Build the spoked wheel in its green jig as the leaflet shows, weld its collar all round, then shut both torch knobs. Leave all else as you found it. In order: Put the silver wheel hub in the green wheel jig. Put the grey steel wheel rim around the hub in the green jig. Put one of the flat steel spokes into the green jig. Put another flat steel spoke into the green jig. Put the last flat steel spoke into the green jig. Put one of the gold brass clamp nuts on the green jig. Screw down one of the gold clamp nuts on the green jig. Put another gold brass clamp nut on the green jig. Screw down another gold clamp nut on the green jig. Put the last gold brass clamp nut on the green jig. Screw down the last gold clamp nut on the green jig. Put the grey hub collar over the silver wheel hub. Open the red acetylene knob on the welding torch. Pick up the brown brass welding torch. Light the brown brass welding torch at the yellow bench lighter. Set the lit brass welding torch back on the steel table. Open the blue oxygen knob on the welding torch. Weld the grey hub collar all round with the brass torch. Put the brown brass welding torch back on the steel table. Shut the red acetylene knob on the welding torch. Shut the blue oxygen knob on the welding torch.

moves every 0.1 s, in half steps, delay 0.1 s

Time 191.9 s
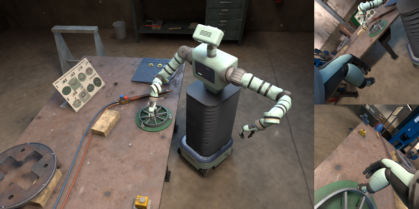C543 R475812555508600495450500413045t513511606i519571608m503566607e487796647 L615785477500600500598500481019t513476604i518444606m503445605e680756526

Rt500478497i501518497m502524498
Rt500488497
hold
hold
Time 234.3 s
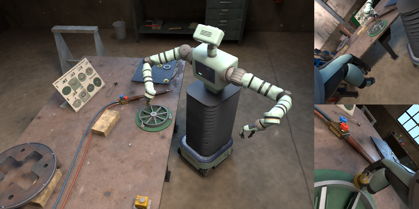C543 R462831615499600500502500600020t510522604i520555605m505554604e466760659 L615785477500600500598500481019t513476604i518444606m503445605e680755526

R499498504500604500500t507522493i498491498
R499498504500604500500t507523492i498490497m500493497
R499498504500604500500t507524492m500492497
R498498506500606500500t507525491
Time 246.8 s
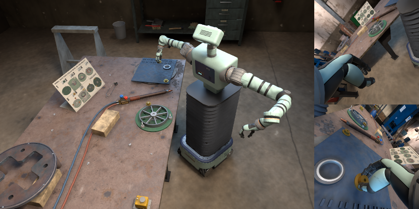C543 R484821760501600500443501418019t512522604i521552605m505556606e550775735 L615784478500600500598500481019t513476604i518444606m503445605e680755526

R456474448500490500500e484504499
R441486431500488500500
R432494422499486502500
R430496421499484502500
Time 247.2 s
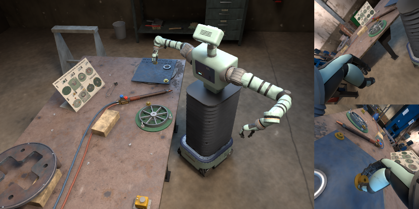C543 R473819747500600501450501413019t512522604i521552605m505556606e545776735 L615785478500600500598500481019t513476604i518444606m503445605e680755526

R430496421500484500500
R430496418498486499500
R435496417497486501500
R440496413499484502500
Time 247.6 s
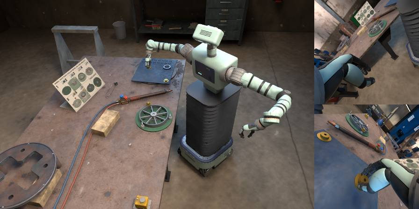C543 R457819729501600500460501408019t512523604i521552605m505556606e533778733 L615785478500600500598499481019t513476604i518444606m503445605e680755526

R452496407499484502500e455514481
R465496401499486502500e465518481
R482494398499486502500e475518483
R496496396499484502500
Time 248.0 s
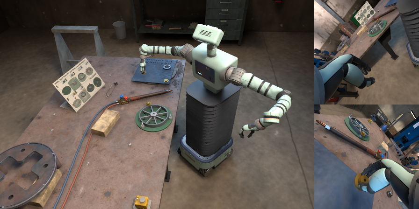C543 R449819707501600501472501404019t512523604i521552605m505556606e524781729 L615785478501600500598499481019t513476604i518444606m503445605e680755526

R506496395499484502500
R510496396498486499500
R513496395498486499500
R513498395497484501500
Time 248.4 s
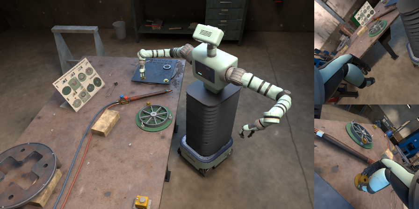C543 R451819681501600501484501401019t512523604i521552605m505556606e520783726 L615785478501600500598499481019t513476604i518444606m503445605e680755526

R513498395497484501500e471520475
R515496396497486501500e467520470
R518496396497486501500e463514470
R520496395498484499500e460514466
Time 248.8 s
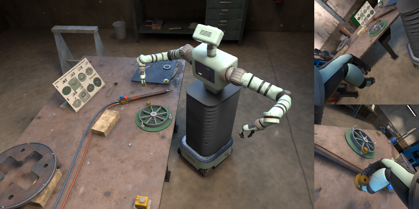C543 R453819660500600501494501400019t512523604i521552605m505556606e512787720 L615785477501600500598499481019t513476604i518444606m503445605e680755526

R527496400498484499500
R536496401499484502500
R547496406499486502500
R555496412497486501500e477522463
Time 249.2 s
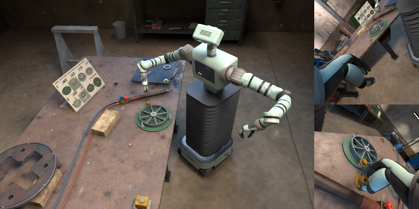C543 R460819638500600501506501400019t512523604i521552605m505556606e504789713 L615785477501600500598499481019t513476604i518444606m503445605e680755526

R563496415498484499500e479526459
R566496417498484499500e477522455
R566496417497484501500e477522453
R566498417498484499500e477522445
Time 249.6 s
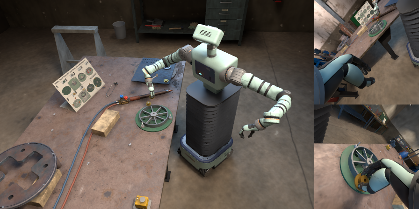C543 R474819618499600501518501402019t512523604i521552605m505556606e499794703 L615785477501600500598499481019t513476604i518444606m503445605e680755526

R568498418498486499500e477524438
R568496418498486499500t502520493m499487494e478524432
R568496418498484499500e481524424
R565496419497484501500e485522419
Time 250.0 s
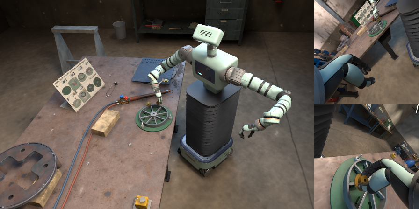C543 R489819600500600501529501404019t513523604i521552605m505556605e493799688 L615785477501600500598499481019t513476604i518444606m503445605e680755526

R561496425498486499500t502521493e490522423
R554498435498488499500
R543498447498490499500t502522492m500487494
R535500459498492499500
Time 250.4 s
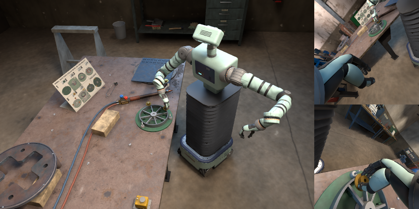C543 R500819585500600501538501408018t513523604i521552605m504556605e491802672 L615785477500600500598499481019t513476604i518444606m503445605e680755526

R527504470498494499500
R522506479498494499500t501522492i498491497
R512510486
R506512495e516514494
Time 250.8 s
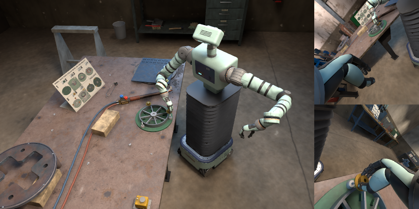C543 R505821579500600501542500409018t513523604i521552605m505556605e492804666 L615785477500600500598500481019t513476604i518444606m503445605e680755526

hold
hold
hold
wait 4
R502504504
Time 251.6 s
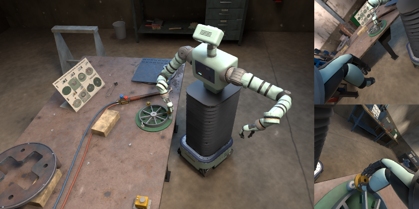C543 R505822578500600500542500409018t513523604i521552605m505556605e494805666 L615785477500600500598500481019t513476604i518444606m503445605e680755526

R503512502t500522492
R503512502
R501508503
R501508503
